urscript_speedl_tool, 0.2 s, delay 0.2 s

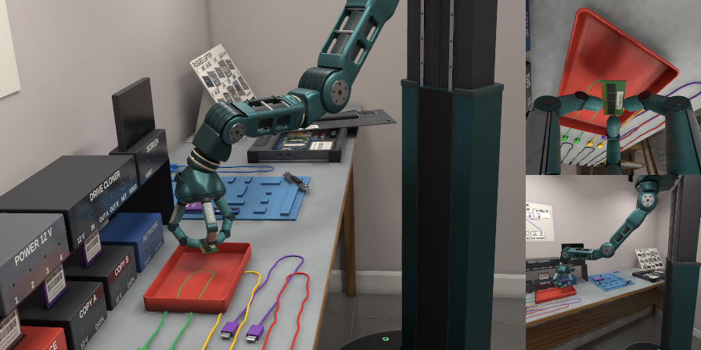R -139 544 1221, 8 97 -24, 97 -13 -18, 25, tips 0 -25 137, 21 12 137, -11 6 131. Base. Camera 602, -2 31 95, 100 6 0

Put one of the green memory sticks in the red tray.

speedl(in_tool([0.000, 0.000, 0.000, 0.00, 0.00, 0.00]), a=5)
rq_move(237)
set_thumb([0.000, 0.000, 0.000])
set_index([0.000, 0.000, 0.000])
set_middle([0.000, 0.000, 0.000])
set_base([0.000, 0.000, 0.00])
